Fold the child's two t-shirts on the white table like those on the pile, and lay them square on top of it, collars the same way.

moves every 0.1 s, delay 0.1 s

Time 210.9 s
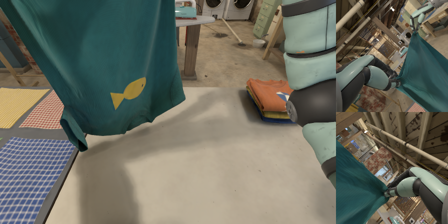C544 R503492354452565558459424550000t513536606i518542605m504541607e566543294 L452492305507590542485543411000t514468605i519457606m505461605e397518266 E500528

R477499506503496502500 L499498488496498500500
R476499506502497502500 L500499489496497500500
R477500505502498502500 L500499489496497501500
R476500505502497502500 L500499489496498501500
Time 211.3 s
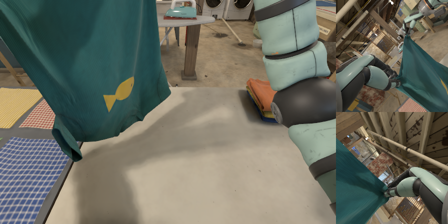C544 R492493357447562558458421546000t513536606i518542605m504541607e559543294 L451493300505593537488537408000t514468605i519457606m505461605e395513261 E500528

R476500505502497502500 L500500489496498500500e496493489
R476500504503498502500 L500500490496497500500e497492489
R476500503503498502500 L501499491496498500500e498493491
R477501503502497502500 L501499491497498500500e499493492
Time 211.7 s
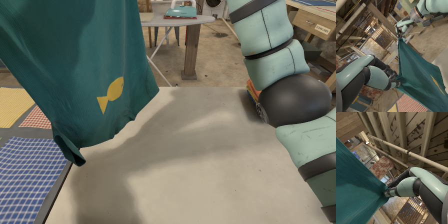C544 R480493360443559558459419542000t513536606i518542605m504541607e552541293 L451493296504595531492531405000t514468605i519457606m505461605e394509256 E500529

R478501503502497502500 L501500492497498500500e499494493
R477500502502498502500 L502500492496498501500e500494493
R477501502502498502500 L501500493496498501500e501494494
R478501501502498502500e489492497 L501500494497498500500e500495495
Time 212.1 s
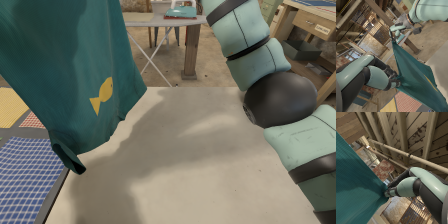C544 R470494362439556557459417538000t513536606i518542605m504541607e545539292 L451494293502597526495526404000t514468605i519457606m505461605e393506252 E500529

R479500500502498502500e490491496 L502499494497498500500e500495495
R481500500502498502500 L502499494497498500500e501495496
R481501500502498502500 L501500495497498500500e501496496
R481501499502498502500 L501500496497498501500e501496497
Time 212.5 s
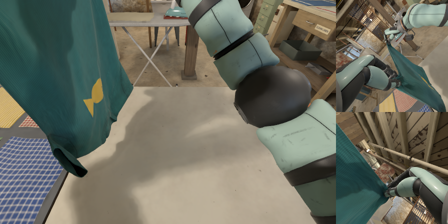C544 R460495363436553556460415534000t513536606i518542605m504541607e539536290 L451495291501598522498522402000t514468605i519457606m505461605e393504249 E500528

R482501499501498502500 L501500497497498501500e501497498
R483500498501498502500 L502500497498498500500
R485501497 L502500497498498500500
R492499497501500501500
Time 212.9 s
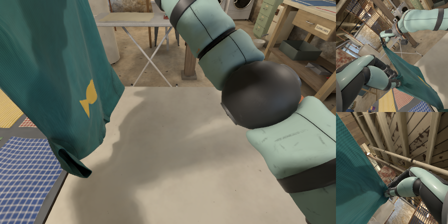C544 R451496363433550555461414532000t513536606i518542605m504541607e533532287 L451496291500598518501518402000t514468605i519457606m505461605e394502248 E500529

hold
R502499498501500500500
hold
hold
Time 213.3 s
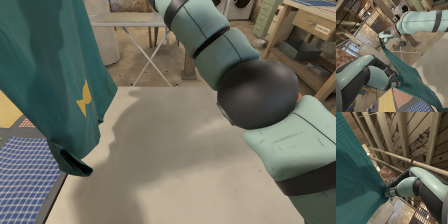C544 R450496363433550555462413532000t513536606i518542605m504541607e532532286 L451496291500598517501517402000t514468605i519457606m505461605e394502248 E500528

hold
hold
hold
hold
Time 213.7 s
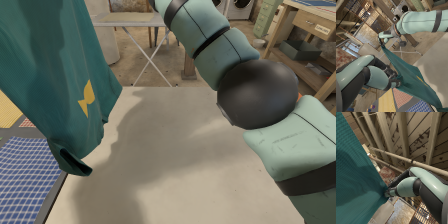C544 R450496363433550555461413532000t513536606i518542605m504541607e533532286 L451496291500598517501517402000t514468605i519457606m505461605e394502248 E500528

hold
hold
hold
hold
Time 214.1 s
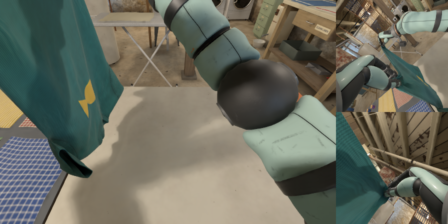C544 R450496363433550555461413532000t513536606i518542605m504541607e532532286 L451496291500598517501517402000t514468605i519457606m505461605e394502248 E500528

hold
hold
hold
hold
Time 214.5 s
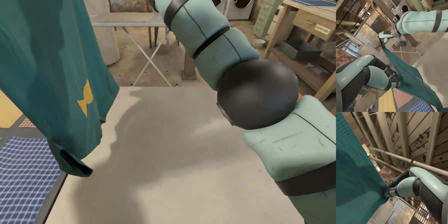C544 R450496363433550555461413532000t513536606i518542605m504541607e532532286 L451496291500598517501517402000t514468605i519457606m505461605e394502248 E500528

hold
hold
hold
hold
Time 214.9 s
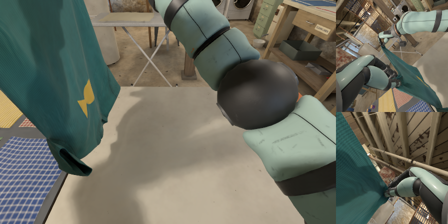C544 R450496363433550555461413532000t513536606i518542605m504541607e532532286 L451496291500598517501517402000t514468605i519457606m505461605e394502248 E500528

hold
hold
hold
hold
hold
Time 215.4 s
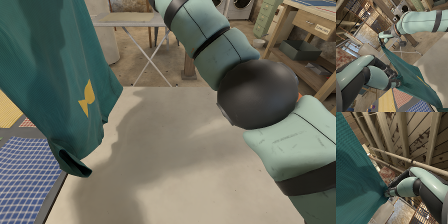C544 R450496363433550555461413532000t513536606i518542605m504541607e532532286 L451496291500598517501517402000t514468605i519457606m505461605e394502248 E500528

hold
hold
hold
hold
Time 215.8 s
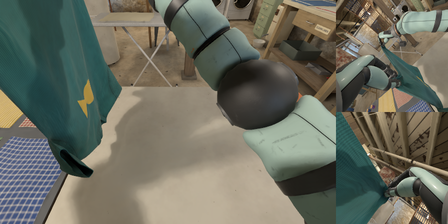C544 R450496363433550555461413532000t513536606i518542605m504541607e532532286 L451496291500598517501517402000t514468605i519457606m505461605e394502248 E500528

hold
hold
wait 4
R503505495499500499500 L503505496499500500500
R504512493499499498500 L504512494
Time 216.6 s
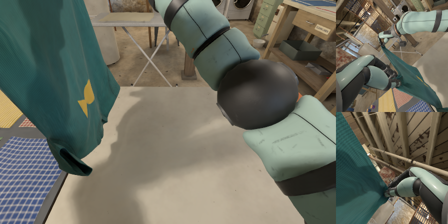C544 R451496362433550555461413532000t513536606i518542605m504541607e533533287 L451496291500599517501517402000t514468605i519457606m505461605e394502247 E500529

R505515493498499498500 L505515493499501500500
R506516494498499498500 L506515494498501500500
R507516495498499498500 L507514495498500500500
R508515496498499498500 L508514497
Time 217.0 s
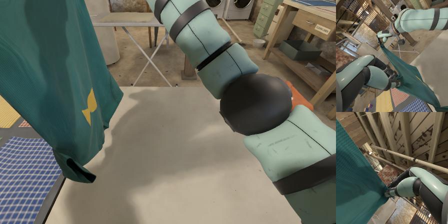C544 R452503361434554553458416534000t513536606i518542605m504541607e537541290 L453503289500599515501515401000t514468605i519457606m505461605e392504247 E500528

R509514498498499498500 L510514499498500500500
R511514500499499498500 L511513501
R514513502499499498500e514508505 L514513502499500500500
R517513503498499498500e519505505 L517512503499500500500
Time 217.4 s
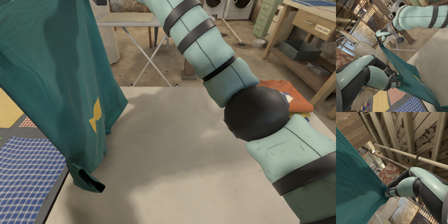C544 R456510361436557551455418535000t513536606i518542605m504541607e542546292 L457510289500599513501513401000t514468605i519457606m505461605e393505249 E500528

R520513504498499498500 L520512504498500500500
R522512504498499498500 L522512504
R522513504498499498500 L522512504499501500500
R521513504498499497500 L521512504499502500500
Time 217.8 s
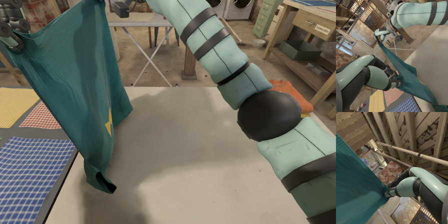C544 R464517363437560549452420537000t513536606i518542605m504541607e549550293 L465517291500599511501511401000t514468605i519457606m505461605e397504255 E500528

R521511503498499497500e510510501 L521511503498502500500
R522511503498500497500 L521510502498502500500
R522510502498500497500 L522510502499502500500
R523510502498499498500 L523511502499502500500e516504519
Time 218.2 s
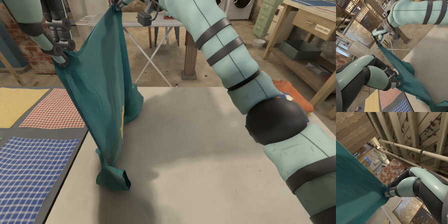C544 R473523365439565546449424539000t513536606i518542605m504541607e555554294 L474522293500600508498508400000t514468605i519457606m505461605e404503261 E500528

R523511502498499498500 L523511502498503500500
R522511502498499497500 L522511502
R521511501498499497500 L521511501499502499500
R520511501498499497500 L520511500499503499500
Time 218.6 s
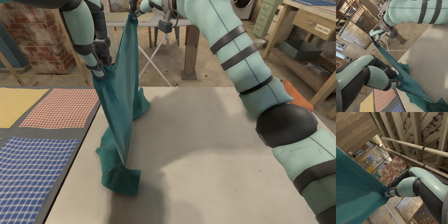C544 R483528367441568544445427541000t513536606i518542605m504541607e561558294 L483528295500600506495506400000t514468605i519457606m505461605e410504268 E500529

R520512500498499497500 L519511500499503500500
R519512499498499497500 L519512499498503500500
R518512499498500497500 L518512499
R517512499498499497500 L517513498499502500500
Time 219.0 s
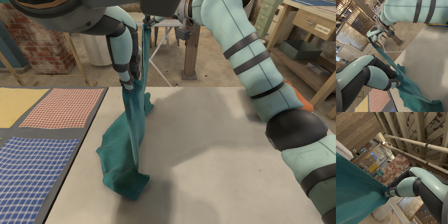C544 R491534367444572541442430542000t513536606i518542605m504541607e567561294 L492534295500600503491503400000t514468605i519457606m505461605e417505273 E500528

R517512498498499497500 L516512497499503500500e513511514
R516512498 L516512497499503500500
R515512497499499498500 L515512497499502500500
R514512497498499497500 L514512497499502500500
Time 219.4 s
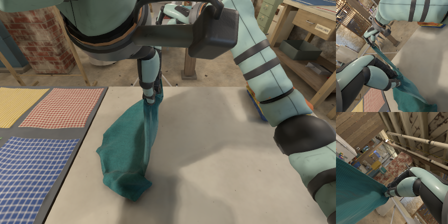C544 R498540367446575539439433543000t513536606i518542605m504541607e572565292 L499540295500600502487502401000t514468605i519457606m505461605e423507278 E500529

R513511496498499497500 L514511496499502500500
R513511496 L513511496499502500500
R512510496499500498500 L512510496499502500500
R510509497498500498500 L510509496
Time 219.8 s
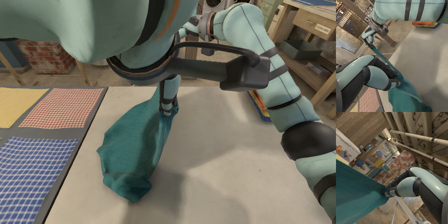C544 R504546366448577536437436544000t513536606i518542605m504541607e577568291 L505546294500600500485500401000t514468605i519457606m505461605e428509281 E500528

R506505498 L506505497500501499500
hold
hold
hold
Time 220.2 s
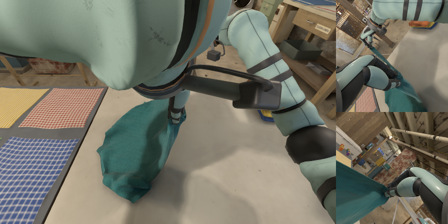C544 R507548365449578535436438545000t513536606i518542605m504541607e578568290 L507548293500600500484500401000t514468605i519457606m505461605e429510281 E500528

hold
hold
hold
hold
hold
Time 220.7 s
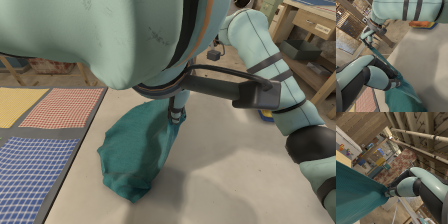C544 R507548365449579535436438545000t513536606i518542605m504541607e578568291 L507548293500600500484500401000t514468605i519457606m505461605e429510281 E500528

hold
R504503498500499498500 L504503499500501500500
R509508498499499497500 L510508498
R512510499498499498500 L512510498500501500500
R513509499498499498500 L513510498500502500500
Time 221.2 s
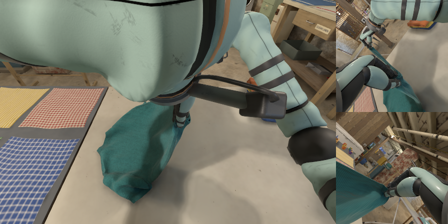C544 R510551365451580533433441545000t513536606i518542605m504541607e580569290 L510551293500600500483500402000t514468605i519457606m505461605e433511283 E500528

R513510499499499497500 L513510498
R513511498499499496500 L513511497500502500500e514512508
R513511498498499496500 L513512497e514513508
R514512498497499497500 L514513498501502500500e513514508
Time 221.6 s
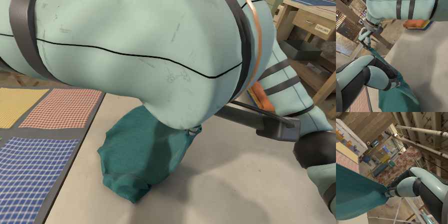C544 R516557365454584530430445545000t513536606i518542605m504541607e583571289 L516557293500600500480500402000t514468605i519457606m505461605e439515286 E500528

R514514499498499497500 L514514498e514513507
R514513500498499496500 L515513498500502500500e514515507
R515513499498500496500 L515513498e514516507
R514514498498499496500 L515515498500502499500e514516506
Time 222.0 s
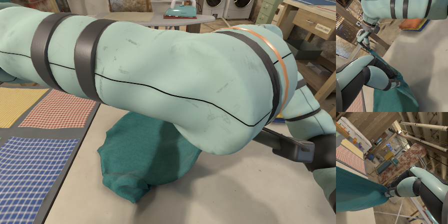C544 R523564365458587527427450547000t513536606i518542605m504541607e587572287 L523563293499600500478500403000t514468605i519457606m505461605e446520288 E500529

R514514498498499496500 L515515498500502499500
R515515498497499496500 L515516497500502500500
R515516499497499496500 L515516498500502500500
R514515499498499496500 L515516498500503499500
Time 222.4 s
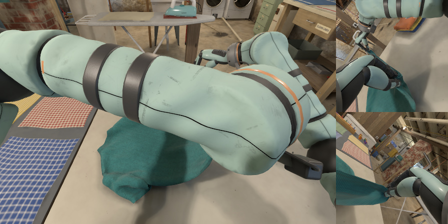C544 R530571364463590522423456547000t513536606i518542605m504541607e590574285 L530571293499600500475500403000t514468605i519457606m505461605e452525290 E500528

R515516499498499495500 L515516498
R515516499497499495500 L515516498501502500500
R515516498497499496500 L515517498501503500500
R514516498498499496500 L515517498e513523502
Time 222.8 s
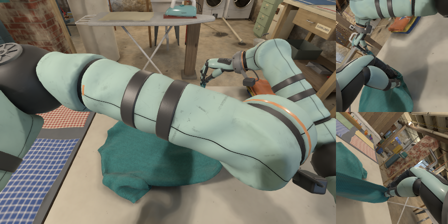C544 R537579364468593518420463547000t513536606i518542605m504541607e592575284 L537579292499600500471500404000t514468605i519457606m505461605e459531291 E500528

R513516499498500495500 L514516498500502499500
R513516499498500495500 L513517498500503499500
R512517499498499496500 L512517499
R512516499498499496500 L512516499500502500500
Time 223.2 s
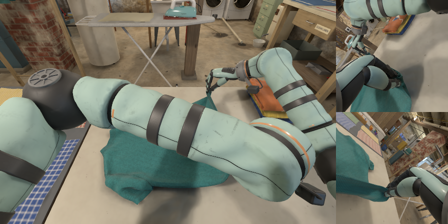C544 R543588364474595515417470547000t513536606i518542605m504541607e594577283 L544588293500600500468500405000t514468605i519457606m505461605e464540291 E500528

R511515499497499495500 L512517498500502500500
R510515499497499495500 L511516498500502499500
R509515499498499496500 L510516498
R509515499498499496500 L509516498500501500500
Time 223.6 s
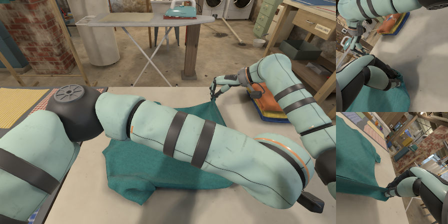C544 R548596364480597511415477547000t513536606i518542605m504541607e594577282 L549596292500600500466500406000t514468605i519457606m505461605e469546290 E500528

R509515499498499495500 L508515499501502500500
R508515499498499495500 L508515498
R507514499498499496500 L508514498
R506513499498499496500 L507514498500501500500
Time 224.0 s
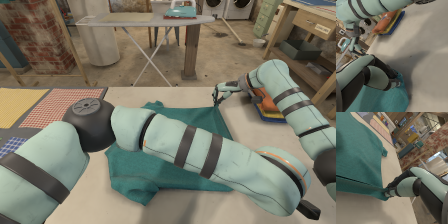C544 R553603364486599507413484546000t513536606i518542605m504541607e593577282 L553603292500600500465500406000t514468605i519457606m505461605e473551289 E500528

R505513498498500496500 L506513499
R504511498499500496500 L505511499500501499500
R503506499 L503506498
hold
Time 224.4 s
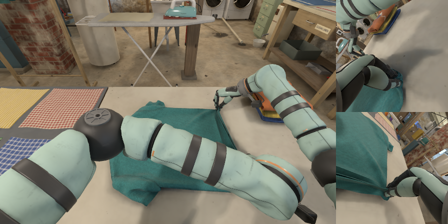C544 R555609364490599505412489546000t513536605i518542606m503541607e593578282 L556608292500600500463500407000t514468605i519457606m505461605e474555288 E500529

L499499499
hold
R499499499500499500500t502523491
R500499499499499499500t501514494i499492496m500496496 L500498498t500485494i498508496m499500498
R501499499499499498500t500497499i500505500m500509500 L500499498t499500498i499495499m499489500
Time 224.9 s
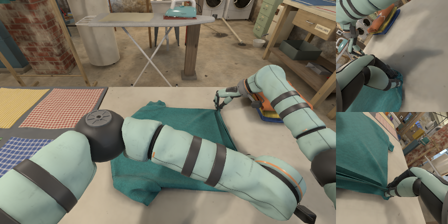C544 R555609364490599505412489545000t513536605i518542606m503541607e592578283 L556609292500600500463500407000t514468605i519457606m505461605e475556288 E500528

R502499499499498498500t500488499i500511500m500515499 L501499498t498510499i499485500m499485500
R502499500499498498500t500484499i499516500m501514499 L501499498t498513500i499486499m500485501
R501498499499498498500t500485499i499514499m500510498 L501498498i499488499m500489500
R501498498499498497500t499493500i499507500m500504500 L500499498i499496499m500494500
